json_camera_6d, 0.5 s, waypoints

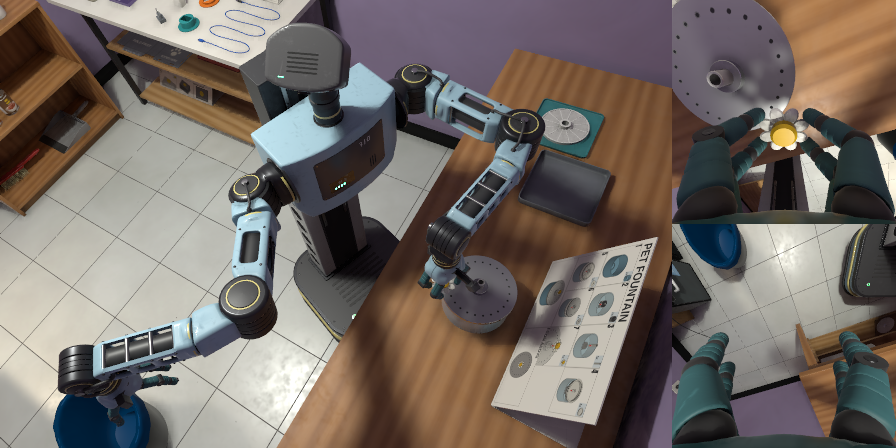R -412 363 998, 14 50 85, 78 -58 21, 112, tips 19 -66 131, 19 66 131, -19 66 131, -19 -66 131. L 254 138 1107, 15 51 85, -78 59 -22, 38, tips 19 27 131, 19 -27 131, -19 -27 131, -19 27 131. Base. Camera 1201, -14 -51 -85
{"right": {"position": [-0.412, 0.363, 0.998], "rotation": [-0.605, -0.638, 0.477, 0.783, -0.583, 0.214], "gripper": 0.112, "thumb": [0.019, -0.066, 0.131], "index": [0.019, 0.066, 0.131], "middle": [-0.019, 0.066, 0.131], "ring": [-0.019, -0.066, 0.131]}, "left": {"position": [0.254, 0.138, 1.107], "rotation": [0.610, 0.628, -0.483, -0.778, 0.590, -0.216], "gripper": 0.038, "thumb": [0.019, 0.027, 0.131], "index": [0.019, -0.027, 0.131], "middle": [-0.019, -0.027, 0.131], "ring": [-0.019, 0.027, 0.131]}, "base": [0.000, 0.000, 0.000]}

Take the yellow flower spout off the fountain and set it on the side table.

{"right": {"position": [-0.412, 0.363, 0.998], "rotation": [-0.605, -0.637, 0.478, 0.783, -0.583, 0.215], "gripper": 0.112, "thumb": [0.019, -0.066, 0.131], "index": [0.019, 0.066, 0.131], "middle": [-0.019, 0.066, 0.131], "ring": [-0.019, -0.066, 0.131]}, "left": {"position": [0.173, 0.198, 1.195], "rotation": [0.610, 0.630, -0.481, -0.780, 0.586, -0.220], "gripper": 0.023, "thumb": [0.019, 0.022, 0.130], "index": [0.019, -0.017, 0.129], "middle": [-0.019, -0.017, 0.129], "ring": [-0.019, 0.017, 0.129]}, "base": [0.000, 0.000, 0.000]}
